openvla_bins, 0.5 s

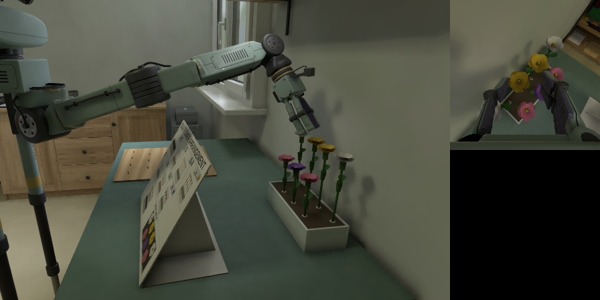R 239 -71 816, 45 89 -10, -61 23 -76, 61. Base. Camera 465, 2 -95 -31

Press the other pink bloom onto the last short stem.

139 127 131 128 128 128 130 128 128 128
